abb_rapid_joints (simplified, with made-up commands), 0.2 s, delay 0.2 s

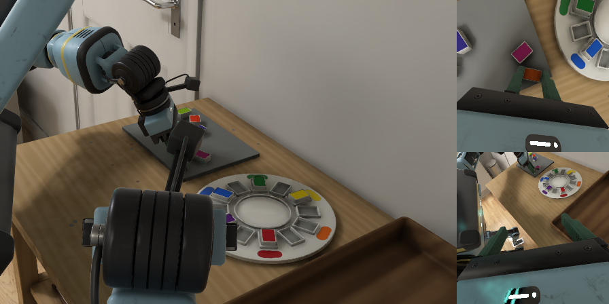R joints 105 56 -16 122 -57 90 -4, 388 -204 1088, 14 79 -60, 98 -19 -2, 110. L joints 136 73 -93 122 -100 73 38, 524 332 854, 42 -10 -90, -22 -98 0, 36. Torso joints 263. Base. Camera 304 -690 1474, 26 83 -50, 96 -26 6
T_ROB_R: MoveAbsJ [105.1,56.1,-15.7,122.0,-56.8,90.3,-3.7], v10, fine, tool0;
T_ROB_R: g_MoveTo 110.0;
T_ROB_L: MoveAbsJ [135.8,73.3,-93.5,121.7,-99.6,72.8,37.7], v10, fine, tool0;
T_ROB_L: g_MoveTo 35.6;
Set_torso [262.8];
Set_base [0.0,0.0,0.0];

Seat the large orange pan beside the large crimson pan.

T_ROB_L: MoveAbsJ [136.7,72.9,-92.5,121.3,-98.3,74.2,37.4], v20, fine, tool0;
T_ROB_L: g_MoveTo 30.0;
Set_base [0.0,0.1,0.0];
